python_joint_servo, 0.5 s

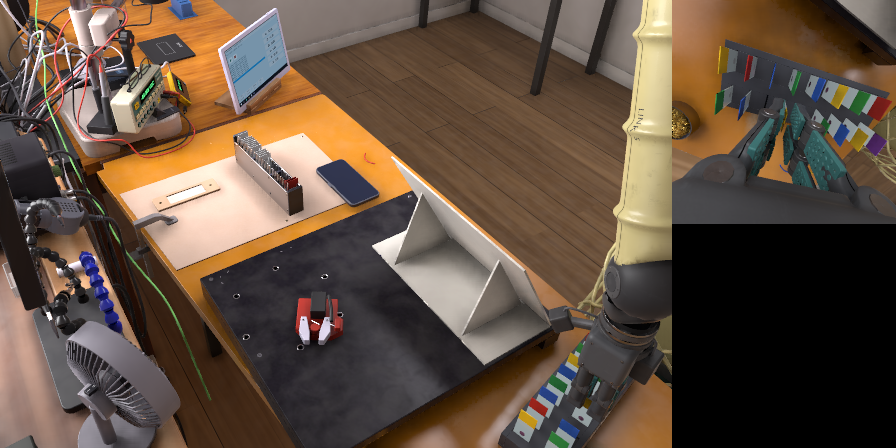R joints 135 -8 26 116 -33 -24 138, 599 40 86, 0 0 -100, -99 -11 0, 11. Torso joints 605. Base. Camera 1157 195 824, -46 -59 -67, -78 62 -1
arm.servo_j([2.360, -0.141, 0.458, 2.017, -0.572, -0.419, 2.414])
arm.gripper.move(0.011)
torso.move(0.605)
base.move(0.000, 0.000, 0.000)

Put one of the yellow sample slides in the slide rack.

arm.gripper.move(0.000)
